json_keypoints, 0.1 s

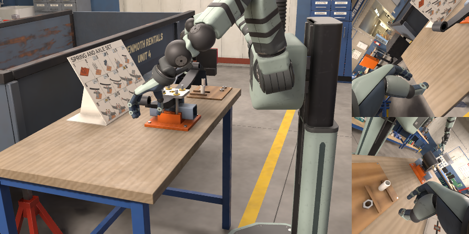R 388 -464 890, 0 4 -100, 2 100 4, 17, tips 12 19 104, 13 60 105, 5 37 62, -8 34 55. L 433 378 999, 0 0 -100, -97 25 0, 40, tips 37 -22 103, 17 -75 105, 6 -75 107, -11 -74 102. Base. Camera 232 1479 1388, 11 -93 -34, -99 -10 -3
{"right": {"points": [387.7, -469.1, 1009.7, 387.2, -482.4, 889.0, 388.1, -445.8, 890.5], "thumb": [12.3, 19.1, 104.4], "index": [13.0, 59.9, 105.1], "middle": [4.9, 36.7, 62.1], "ring": [-8.2, 33.8, 55.1]}, "left": {"points": [432.4, 378.6, 1119.0, 403.5, 385.8, 998.9, 461.7, 370.7, 999.1], "thumb": [36.6, -22.0, 103.0], "index": [16.6, -74.8, 105.2], "middle": [5.7, -74.5, 106.8], "ring": [-11.3, -74.1, 102.5]}, "base": [0.0, 0.0, 0.000]}

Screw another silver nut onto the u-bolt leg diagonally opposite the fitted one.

{"right": {"points": [387.9, -467.2, 1000.7, 387.9, -481.2, 880.1, 388.8, -444.4, 881.4], "thumb": [12.0, 19.6, 104.5], "index": [12.9, 59.6, 105.0], "middle": [4.8, 37.1, 61.7], "ring": [-8.2, 33.1, 54.5]}, "left": {"points": [432.6, 379.2, 1118.7, 403.8, 386.3, 998.6, 461.8, 371.3, 998.7], "thumb": [36.7, -21.9, 102.9], "index": [16.2, -74.0, 105.1], "middle": [6.0, -73.6, 106.6], "ring": [-11.2, -74.7, 102.5]}, "base": [-0.1, 0.0, 0.000]}
